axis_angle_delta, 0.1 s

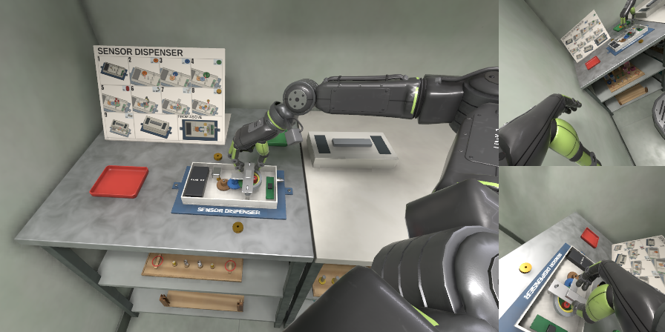R 444 -307 896, 1 1 -100, 64 77 1, 25, tips 15 27 124, 24 67 125, 7 67 125, -10 40 66, -21 39 59. L 267 414 1075, 0 0 -100, -85 53 0, 96, tips 15 12 123, 21 -106 124, 4 -106 125, -13 -107 122, -28 -104 102. Base. Head -36 45. Camera 86 -47 1340, 57 -41 -71, -59 -81 0

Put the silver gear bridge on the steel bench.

right position: 0.0 0.0 -0.3; rotation: -0.44 -0.57 0.69 0.4; gripper: 2.6; thumb: 0.0 0.0 0.0; index: 0.0 0.0 0.0; ring: 0.0 0.0 0.0; little: 0.0 0.1 0.0
left position: 0.0 0.0 0.0
base: 0.0 0.0 0.0
head: 0.1 0.0
